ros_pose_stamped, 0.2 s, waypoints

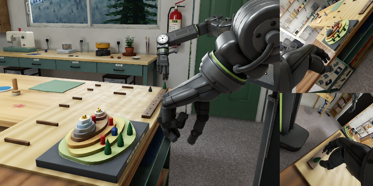R 257 -471 88, 1 0 -100, 26 97 0, 27, tips 13 19 105, 20 60 105, 5 60 105, -8 34 55, -18 33 50. L 510 329 184, 0 0 -100, -72 70 0, 15, tips 13 -25 105, 20 -54 105, 6 -53 106, -8 -34 56, -18 -33 50. Base. Camera 663 649 366, -22 -93 -30, -97 23 1
right_pose: {position: {x: 0.2567, y: -0.4713, z: 0.0877}, orientation: {x: 0.130, y: 0.992, z: 0.000, w: 0.003}}
right_gripper: {position: 0.0275}
right_thumb: {thumb_x: 0.0126, thumb_y: 0.0195, thumb_z: 0.1045}
right_index: {index_x: 0.0203, index_y: 0.0595, index_z: 0.1054}
right_middle: {middle_x: 0.0049, middle_y: 0.0596, middle_z: 0.1052}
right_ring: {ring_x: -0.0084, ring_y: 0.0338, ring_z: 0.0553}
right_little: {little_x: -0.0182, little_y: 0.0326, little_z: 0.0501}
left_pose: {position: {x: 0.5102, y: 0.3287, z: 0.1836}, orientation: {x: 0.390, y: -0.921, z: -0.001, w: 0.001}}
left_gripper: {position: 0.0153}
left_thumb: {thumb_x: 0.0130, thumb_y: -0.0254, thumb_z: 0.1046}
left_index: {index_x: 0.0200, index_y: -0.0536, index_z: 0.1055}
left_middle: {middle_x: 0.0056, middle_y: -0.0530, middle_z: 0.1056}
left_ring: {ring_x: -0.0080, ring_y: -0.0336, ring_z: 0.0556}
left_little: {little_x: -0.0183, little_y: -0.0327, little_z: 0.0499}
base: {forward: 0.0000, left: 0.0000, turn_left: 0.000}

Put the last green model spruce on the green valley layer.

right_pose: {position: {x: 0.2570, y: -0.4706, z: 0.0663}, orientation: {x: 0.129, y: 0.992, z: -0.002, w: -0.001}}
right_gripper: {position: 0.0272}
right_thumb: {thumb_x: 0.0123, thumb_y: 0.0192, thumb_z: 0.1046}
right_middle: {middle_x: 0.0049, middle_y: 0.0596, middle_z: 0.1051}
right_ring: {ring_x: -0.0085, ring_y: 0.0339, ring_z: 0.0549}
right_little: {little_x: -0.0180, little_y: 0.0325, little_z: 0.0502}
left_pose: {position: {x: 0.5101, y: 0.3288, z: 0.1836}, orientation: {x: 0.390, y: -0.921, z: -0.001, w: 0.000}}
left_gripper: {position: 0.0152}
left_thumb: {thumb_x: 0.0130, thumb_y: -0.0253, thumb_z: 0.1048}
left_index: {index_x: 0.0195, index_y: -0.0530, index_z: 0.1054}
left_middle: {middle_x: 0.0055, middle_y: -0.0533, middle_z: 0.1057}
left_ring: {ring_x: -0.0080, ring_y: -0.0335, ring_z: 0.0555}
left_little: {little_x: -0.0181, little_y: -0.0332, little_z: 0.0495}
base: {forward: 0.0001, left: 0.0000, turn_left: 0.000}
